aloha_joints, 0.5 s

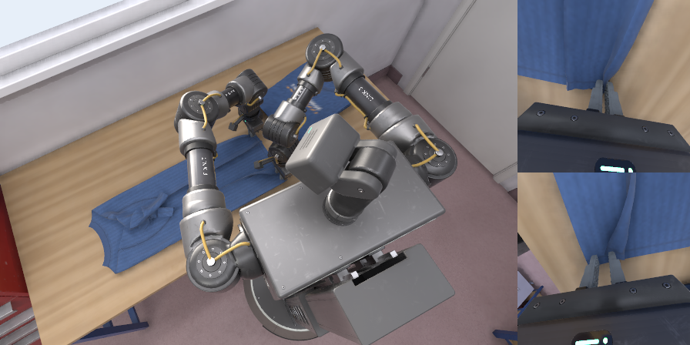R joints 93 -1 -115 123 -67 -12 -64, 334 -43 24, 1 0 -100, 99 10 1, 19. L joints 90 -10 -116 65 -66 11 83, 546 -25 16, 0 0 -100, 99 10 0, 6. Torso joints 714. Base. Camera -38 202 1021, 38 -16 -91, -43 -90 -2
[1.577, -0.171, -2.031, 1.139, -1.148, 0.193, 1.452, 0.06, 1.615, -0.022, -2.010, 2.154, -1.177, -0.206, -1.118, 0.17, 0.714, 0.000, 0.000, 0.000]

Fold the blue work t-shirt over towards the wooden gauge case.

[1.570, -0.172, -2.034, 1.137, -1.145, 0.191, 1.452, 0.04, 1.625, -0.071, -2.018, 2.250, -1.213, -0.292, -0.974, 0.29, 0.714, 0.000, 0.000, 0.000]
